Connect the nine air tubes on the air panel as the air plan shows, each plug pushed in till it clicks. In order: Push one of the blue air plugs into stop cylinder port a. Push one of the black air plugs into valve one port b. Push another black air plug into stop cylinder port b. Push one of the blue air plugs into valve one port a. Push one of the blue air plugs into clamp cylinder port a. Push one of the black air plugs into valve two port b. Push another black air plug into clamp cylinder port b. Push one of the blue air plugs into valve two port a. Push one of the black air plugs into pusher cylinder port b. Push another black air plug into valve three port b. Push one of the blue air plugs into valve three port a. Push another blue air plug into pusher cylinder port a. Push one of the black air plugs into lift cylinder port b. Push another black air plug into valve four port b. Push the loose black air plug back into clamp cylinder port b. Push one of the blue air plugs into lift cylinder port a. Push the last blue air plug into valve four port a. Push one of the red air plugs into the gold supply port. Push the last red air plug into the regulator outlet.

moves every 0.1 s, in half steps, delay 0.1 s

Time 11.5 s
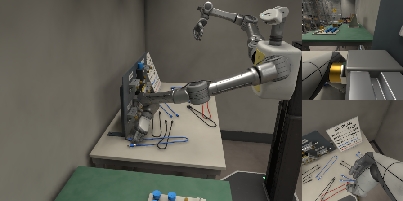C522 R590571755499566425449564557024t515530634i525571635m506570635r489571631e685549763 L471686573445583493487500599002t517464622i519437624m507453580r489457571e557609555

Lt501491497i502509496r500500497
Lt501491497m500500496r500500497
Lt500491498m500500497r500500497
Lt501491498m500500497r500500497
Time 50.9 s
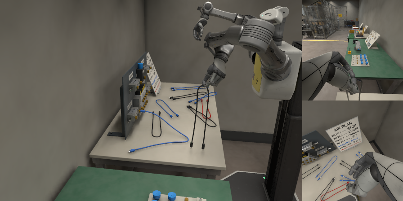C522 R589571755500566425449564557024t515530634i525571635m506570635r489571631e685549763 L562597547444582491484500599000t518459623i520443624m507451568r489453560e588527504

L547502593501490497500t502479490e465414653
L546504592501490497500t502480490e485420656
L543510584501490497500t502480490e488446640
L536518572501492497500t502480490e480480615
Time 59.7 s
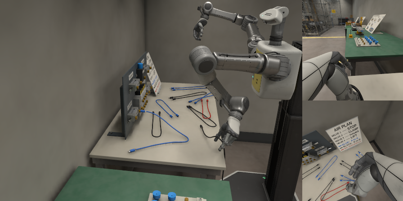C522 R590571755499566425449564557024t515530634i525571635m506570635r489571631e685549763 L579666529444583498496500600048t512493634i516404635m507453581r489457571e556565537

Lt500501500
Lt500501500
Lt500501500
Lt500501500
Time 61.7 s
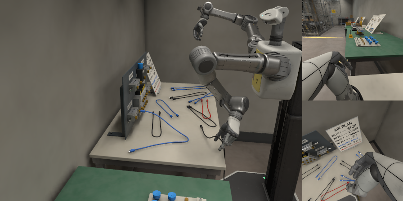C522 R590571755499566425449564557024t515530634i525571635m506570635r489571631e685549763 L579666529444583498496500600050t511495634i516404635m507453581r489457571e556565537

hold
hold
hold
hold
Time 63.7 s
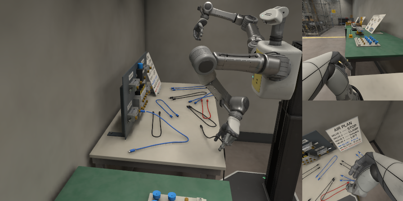C522 R590571755499566425449564557024t515530634i525571635m506570635r489571631e685549763 L579666529444583498496500600050t511495634i516404635m507453581r489457571e556566536

L491540493500500500500i500503500m500500499e511542451
L491546493t500492500i500508500m500500498r500500498e509542451
L489550494500500500500t501496497i500503497m500499500r501500500e511548457
L489548494t500497499i500501500e512546463
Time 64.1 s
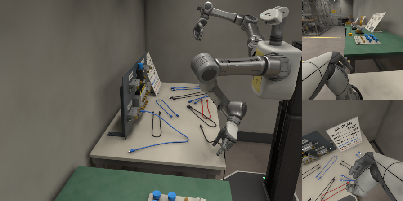C522 R590571755499566425449564557024t515530634i525571635m506570635r489571631e685549763 L577675528444583497496501600042t512490634i516409635m507453579r489457571e558576526

L492542495t500496500i501503500m500500499r500500499e507536478
L493534494t500500497i500500497m500501500r500500501
L497520497t501498495i500502495m500501500
L499508498t501499493i500501493m500500501r500500501
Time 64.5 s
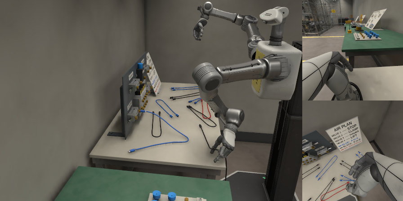C522 R590571755499566425449564557024t515530634i525571635m506570635r489571631e685549763 L574683527444583497496501600037t513486631i517412633m507453579r489457571e559582524

L501502497t501498495i500503495
L501502497t501497495i500505495
L501504497t501497496i500505496
L502504499t501496497i500505497
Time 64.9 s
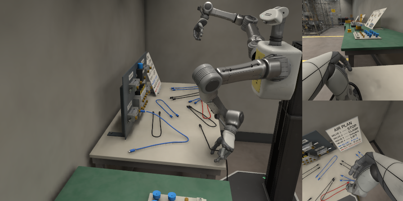C522 R590571755499566425449564557024t515530634i525571635m506570635r489571631e685549763 L574684527444583497496501600032t514483623i517417625m507453580r489457571e559583524

L502504499i500504499
L501504497t500497500i500504500
L501504497t501494500i501505500e503504492
L501504497t502491500i501505500e506506487
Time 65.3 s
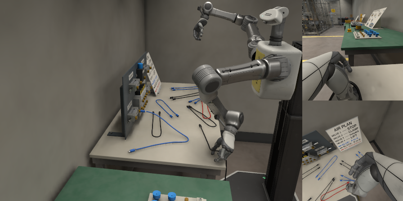C522 R590571755499566425449564557024t515530634i525571635m506570635r489571631e685549763 L574685527444583497496501600027t515480622i517421624m507453580r489457571e559584523

L501504497t502491500i501505500e506506487
L501504497t500497500i500505500e504506494
L502504499t500496500i500505500e500504500
Lt500499499i500502499e500504504
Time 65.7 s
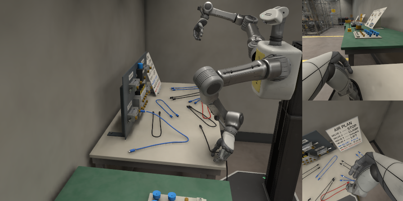C522 R590571755499566425449564557024t515530634i525571635m506570635r489571631e685549763 L574686527444583497496501600015t516472622i518427624m507453580r489457571e560585522

L502502499t501495499i501505498m500500498r500500498
Lt500491498i501508497m500500496r500500497
Lt501490498i502509497r500500497
Lt500494499i501505499m500500497r500500497
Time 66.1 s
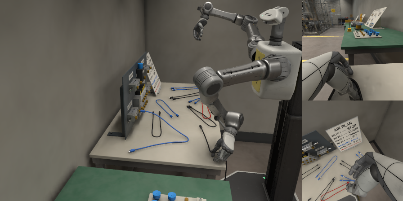C522 R590571755499566425449564557024t515530634i525571635m506570635r489571631e685549763 L574686527444583497496501600006t517466621i519434622m507453577r489457569e560585522

Lt500494499i501505499m500500497r500500497
Lt500502502i499497503m500500504r500500503
Lt500500502i499500503
Lt500500502i499501503
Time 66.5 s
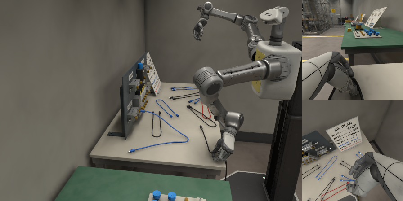C522 R590571755499566425449564557024t515530634i525571635m506570635r489571631e685549763 L574686527444583497496501600001t518462621i519436623m507453578r489457570e560585522

Lt500497501i500504501
Lt501496500i501505500
Lt501495500i501505500
Lt501495500i501505500
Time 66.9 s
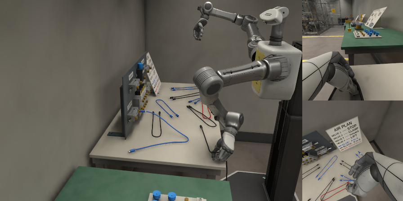C522 R590571755499566425449564557024t515530634i525571635m506570635r489571631e685549763 L575686527444583497496501600000t518459622i519440624m507453580r489457571e560585522

Li500505499
Lt501495500i500505499
Lt501495500i501505499
Lt501494500
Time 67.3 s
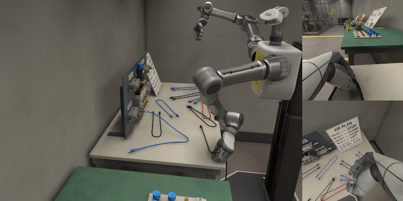C522 R590571755499566425449564557024t515530634i525571635m506570635r489571631e685549763 L575686527444583497496501600000t519456623i519443625m507453580r489457571e560585522

Lt501497498i501503498
Lt501493497i501508496m500500499r500500499
Lt501489495i501511493m500500496r500500497
Lt501489496
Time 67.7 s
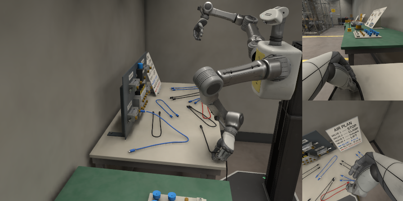C522 R590571755500566425449564557024t515530634i525571635m506570635r489571631e685549763 L574686527444583497496501600000t519455623i520444624m507453579r489457571e560585522

Lt501488495i502511494m500500497r500500497
Lt501489495m500500497r500500497
Lt501489495m500500497r500500497
Lt501490496i502510495m500500497r500500497
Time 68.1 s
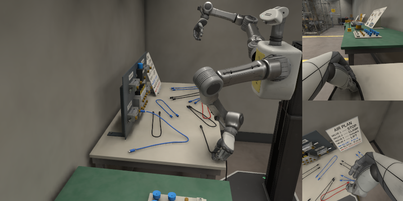C522 R590571755499566425449564557024t515530634i525571635m506570635r489571631e685549763 L574686527444583497496501600000t519455623i519444624m507453575r489457566e560585522

Lt501489496i502511494m500500497r500499497
Lt501488496m500500497r500499497
Lt501488495m500500497r500499497
Lt501488495m500500497r500499498
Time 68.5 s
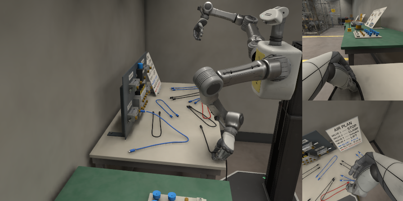C522 R590571755499566425449564557024t515530634i525571635m506570635r489571631e685549763 L575686527444583497496501600000t519455623i519444624m507453571r489456563e560585522

Lt501488495m500499497
Lt501491496i502509495r500499499
Lt501491496r499499499
Lt501491496
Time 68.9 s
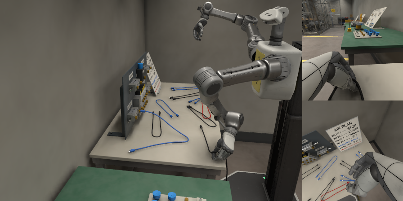C522 R590571755499566425449564557024t515530634i525571635m506570635r489571631e685549763 L575686527444583497496501600000t519455623i520444624m507452568r489454561e560585522

Lt501490496i501510494
Lt501493497i501507496r500499500
Lt501493498
Lt501492497i502508496r500500501
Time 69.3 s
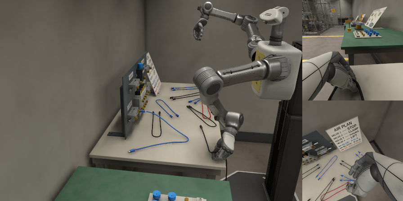C522 R590571755499566425449564557024t515530634i525571635m506570635r489571631e685549763 L574686527444583497496501600000t519455623i520444624m507452568r489453560e560585522

Lt501493497i501507496
Lt501493497
Lt501492497i501508496
Lt501493498i502507497
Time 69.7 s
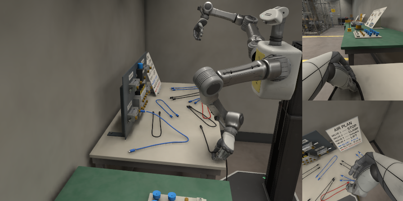C522 R590571755499566425449564557024t515530634i525571635m506570635r489571631e685549763 L574686527444583497496501600000t519455623i519444624m507452568r488454561e560585522

Lt501494498i501506497m500500501
hold
Lr500501501
Lt501493497i501507496m500500501
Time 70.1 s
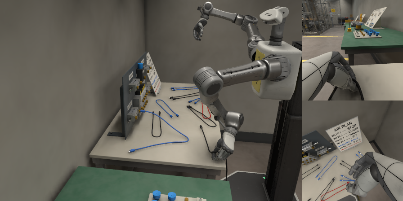C522 R590571755499566425449564557024t515530634i525571635m506570635r489571631e685549763 L574686527444583497496501600000t519455623i519444624m507452569r488454561e560585522

Lt501493497
Lt501493497
Lt501492497i502508496m500500499r500499499
Lt501491496i502509495
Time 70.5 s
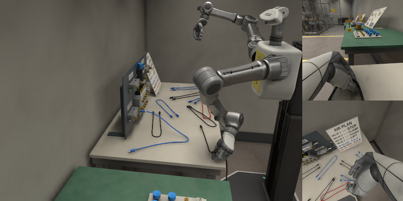C522 R590571755499566425449564557024t515530634i525571635m506570635r489571631e685549763 L574686527444583497496501600000t519455623i519444624m507452569r489455562e560585522

Lt501490496i502510495
Lt501491496i501509495r500500499
Lt501490496i501510494
Lt501489496i502511494
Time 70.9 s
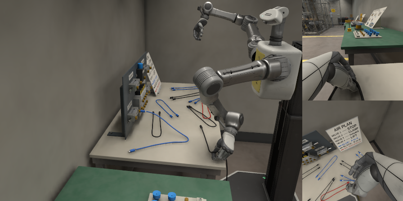C522 R590571755499566425449564557024t515530634i525571635m506570635r489571631e685549763 L574686527444583497496501600000t519455623i520444624m507452568r488454561e560585522

Lt501488496
Lt501488495m500499499
Lt501489495r500499500
Lt501489495i500512493
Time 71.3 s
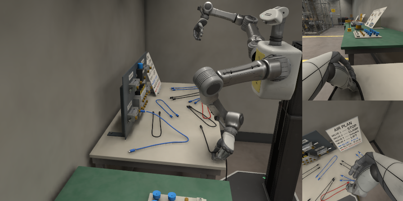C522 R590571755499566425449564557024t515530634i525571635m506570635r489571631e685549763 L574686527444583497496501600000t519454623i522444624m507451568r489454560e560585522

Lt501489495
Lt501489495
Lt501489495
Lt501489495
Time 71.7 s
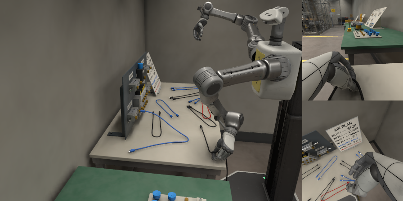C522 R590571755499566425449564557024t515530634i525571635m506570635r489571631e685549763 L574686527444583497496501600000t519454622i522444624m507451568r489453560e560585522

L501496497t502484492i501517489m500501501r500501500
L499492498t502480490i502520487m500501500
L497482499t502480490
L496472500t502480490
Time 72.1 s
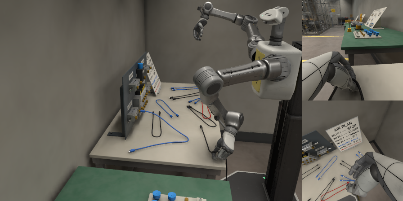C522 R590571755500566425449564557024t515530634i525571635m506570635r489571631e685549763 L574685527444583497496501600000t519454622i520444624m507452568r489454561e560583521

L493460505500498500500t502480490i504520487r500499500
L491450510500496500500t502480490
L489438515500492500500t502480490
L487430522500490500500t502480490
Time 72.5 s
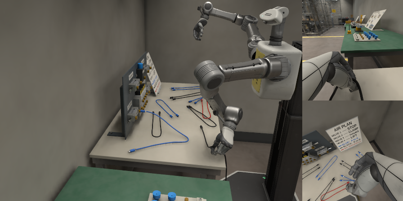C522 R590571755500566425449564557024t515530634i525571635m506570635r489571631e685549763 L572676529445583496494501600000t519454622i520444624m507452568r489453560e561573520

L486426525500490500500t502480490e507424506
L486424525501490502500t502480490e509424507
L487426528501490502500t502480490
L491428531500492500500t502480490
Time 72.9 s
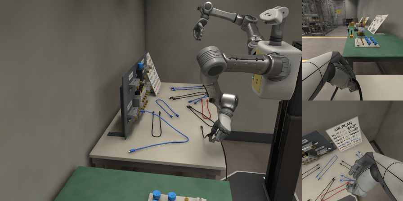C522 R590571755500566425449564557024t515530634i525571635m506570635r489571631e685549763 L569658535445583492486500599000t519454622i520444624m507452568r489453560e563558521

L492430535500492500500t502480490
L492430540500492500500t502480490
L495432543500492500500t502480490
L496432545500492500500t502480490e510446526
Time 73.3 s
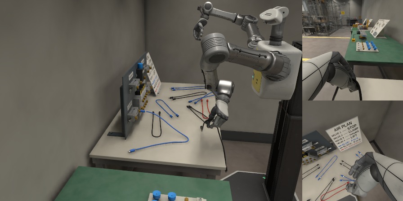C522 R590571755500566425449564557024t515530634i525571635m506570635r489571631e685549763 L568646542446583489481501598000t519454622i520444624m507452568r489453560e565546524

L496434545501492502500t502480490e512446530
L496434545501492502500t502480490
L498438544500494500500t502480490
L499442543500496500500t502480490
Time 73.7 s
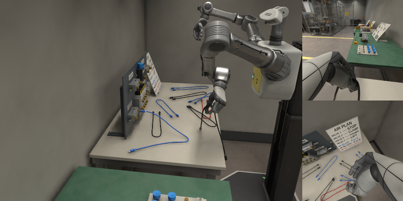C522 R590571755500566425449564557024t515530634i525571635m506570635r489571631e685549763 L567630553446583485475501597000t519454622i520444624m507452568r489453560e568535529

L499450543t502480490
L502456544t502480490
L503458546t502480490
L503458546t502480490
